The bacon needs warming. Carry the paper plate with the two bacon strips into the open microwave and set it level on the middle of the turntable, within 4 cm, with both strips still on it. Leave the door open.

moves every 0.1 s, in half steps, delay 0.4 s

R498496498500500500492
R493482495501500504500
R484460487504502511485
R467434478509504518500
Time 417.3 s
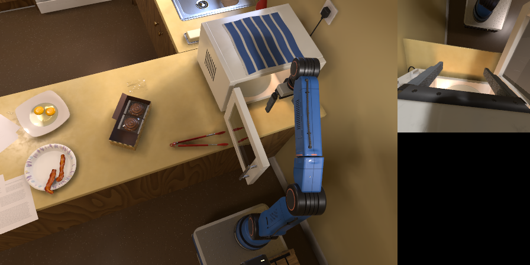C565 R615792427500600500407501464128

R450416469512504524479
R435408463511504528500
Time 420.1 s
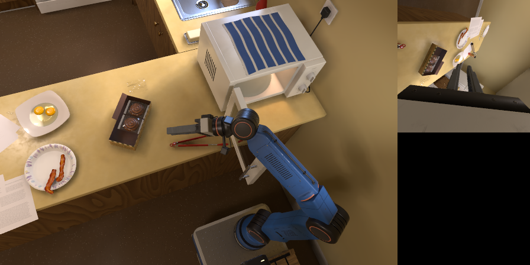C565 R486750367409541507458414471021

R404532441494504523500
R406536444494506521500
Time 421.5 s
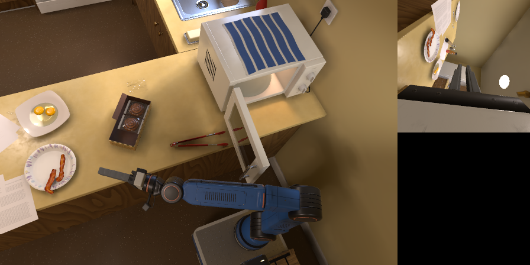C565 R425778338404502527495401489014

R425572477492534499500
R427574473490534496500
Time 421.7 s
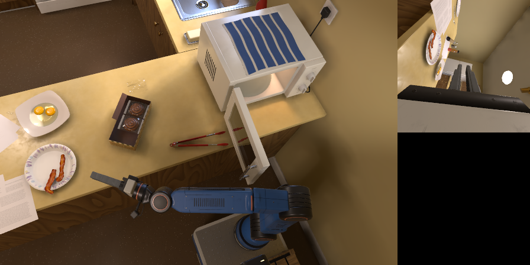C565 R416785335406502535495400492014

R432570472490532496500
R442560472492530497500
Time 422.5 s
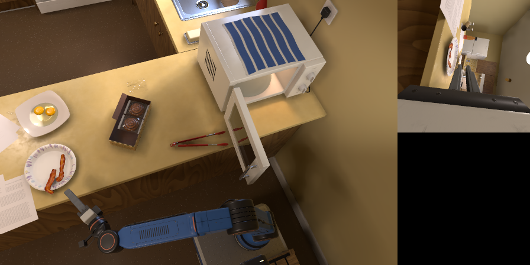C565 R388812326429512569491401508014

R500494498
R502494498
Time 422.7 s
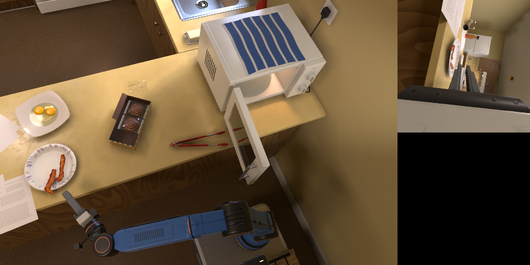C565 R387814326430513571491401509014

hold
hold
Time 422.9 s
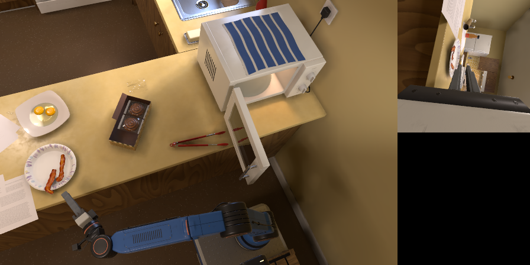C565 R387814325431512571492401509014

hold
hold
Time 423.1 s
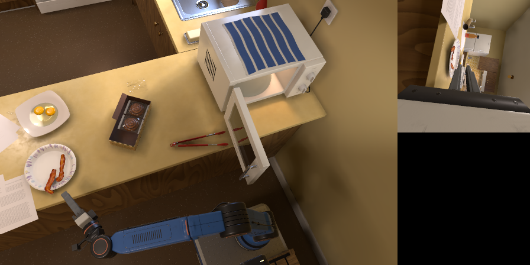C565 R387814325431512571492401509014

hold
R504494499
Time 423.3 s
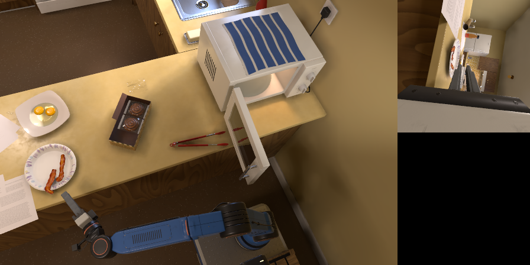C565 R387814325431512571492401509014

R504490499
hold
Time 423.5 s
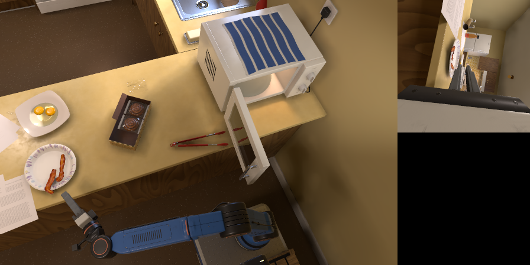C565 R387814325431512571492401509014

hold
R504498501
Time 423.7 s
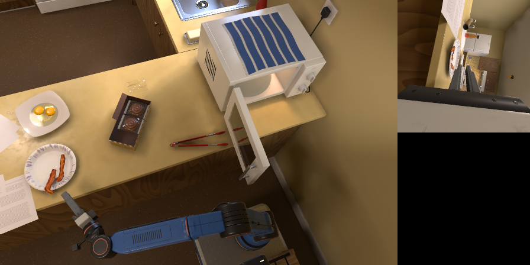C565 R387814325431512571492401509014

R504512511
R505528521
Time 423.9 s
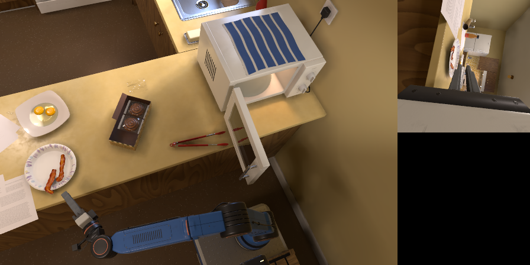C565 R387813325431512571492401509014

R501542531
R498548536
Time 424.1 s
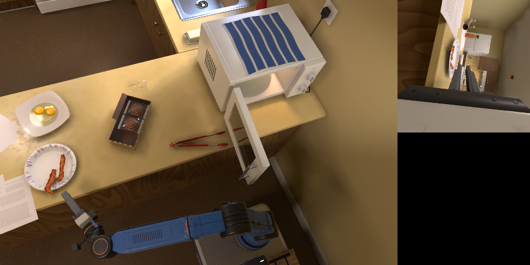C565 R387814325431512571492401509014

R492546535
R487538530
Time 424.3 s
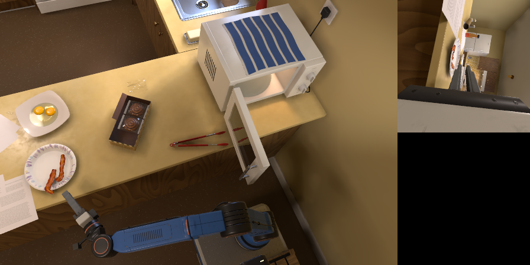C565 R387817328431512571492401509014

R483526526
R482514523
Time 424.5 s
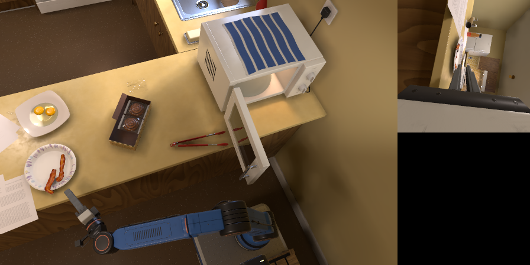C565 R387822331431512571492401509014

R482502521
R483496519
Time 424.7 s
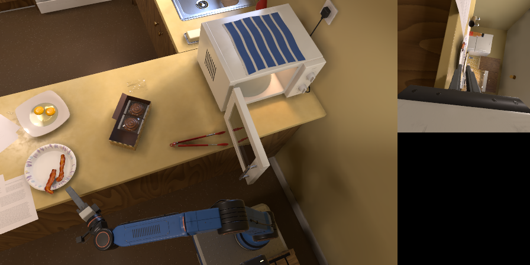C565 R385827335431512571492401509014

R483496517
R483496515
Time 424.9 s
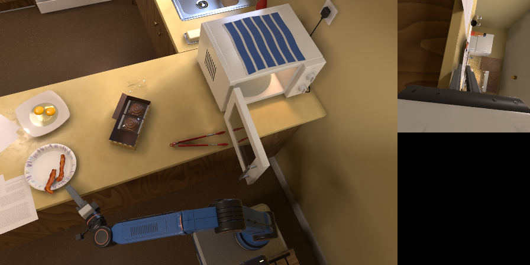C565 R383829337431512571492401509014

R487496514
R490494512500500498500
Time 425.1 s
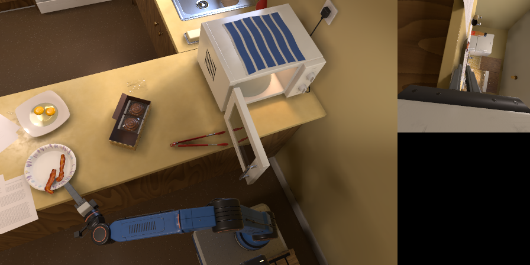C565 R381829340431512571492401509014

R494492509495500495500
R497494506490500490500
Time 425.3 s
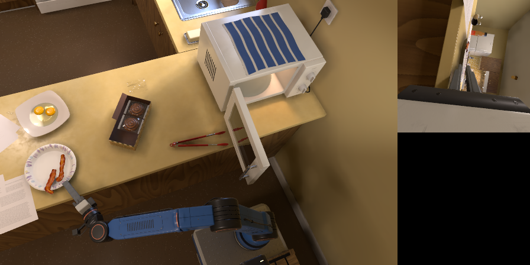C565 R379829342431512571492401509014

hold
hold
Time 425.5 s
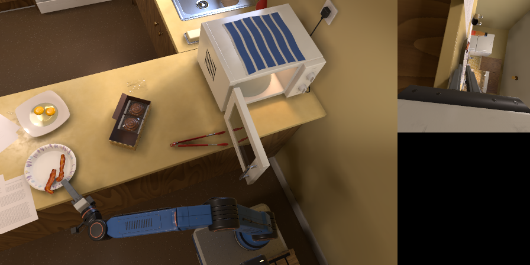C565 R378829343431513571491401509014

hold
R502494498500500500497
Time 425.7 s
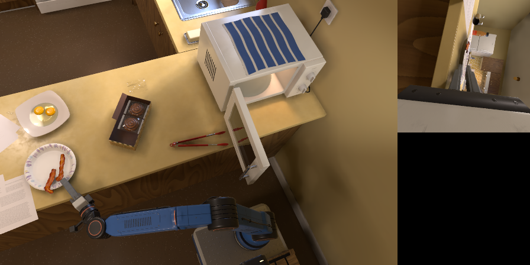C565 R377829344432517571488402512014

R502494498500500500497
hold
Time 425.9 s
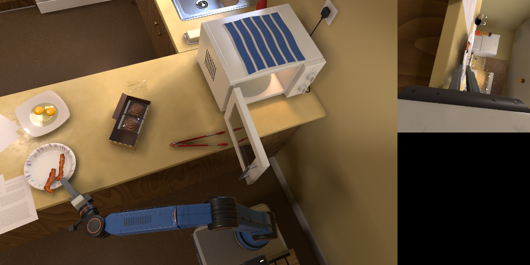C565 R377829344432519571487402513014

R502496498500500500497
hold
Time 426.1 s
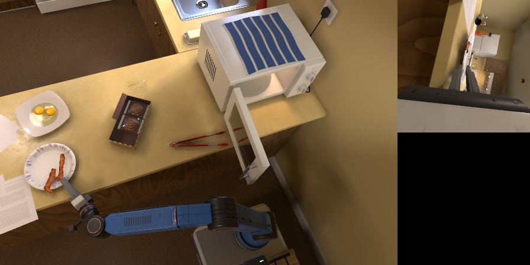C565 R377829344432519571487402513014

R502494498500500500497
hold
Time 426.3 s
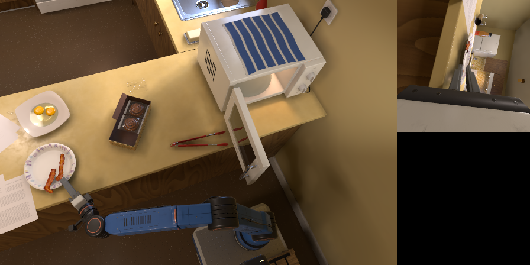C565 R377829344432519571486402514011

R502494500500500502497
hold
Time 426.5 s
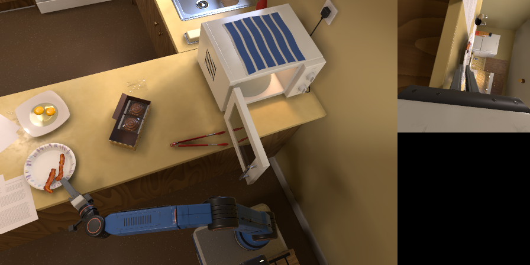C565 R377829344432519571486402514005

hold
hold
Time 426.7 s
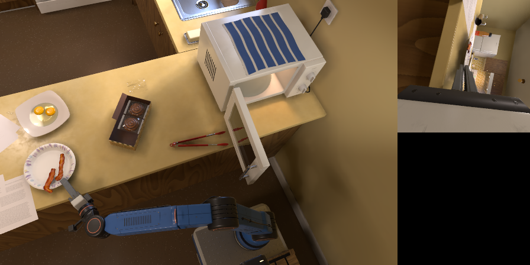C565 R377829344432519570486402514005

R504488499500498500500
R506476501502496500506
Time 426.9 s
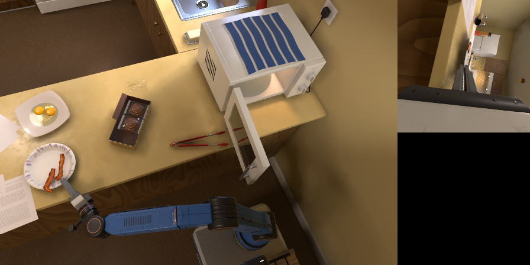C565 R377829344432518570487402513004

R511460504502492502500
R517450507502488502500
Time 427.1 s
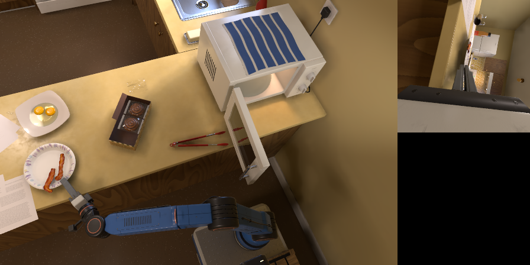C565 R377829344431518571487402513004

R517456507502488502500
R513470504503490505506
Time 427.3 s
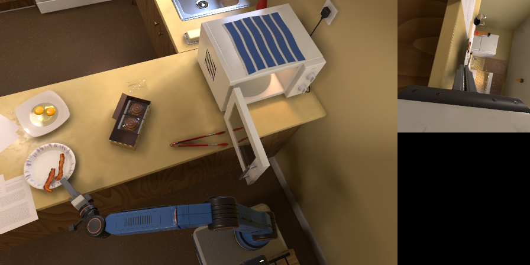C565 R377827344431517570488401512003

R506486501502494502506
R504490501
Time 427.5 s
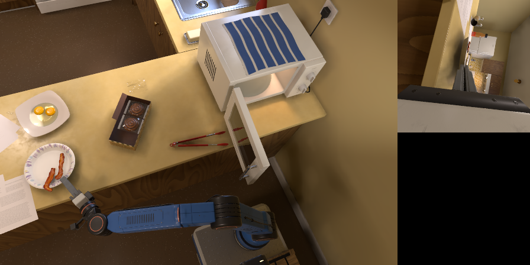C565 R379821345427516566488401510003

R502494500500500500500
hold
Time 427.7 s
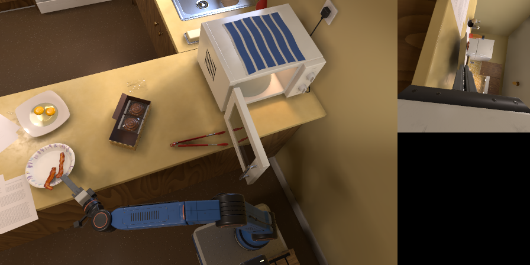C565 R380820345425515564489401509003

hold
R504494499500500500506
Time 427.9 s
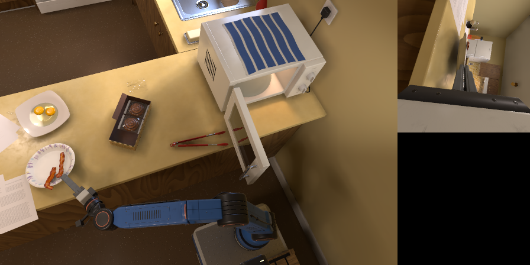C565 R380819345424515564489401509004

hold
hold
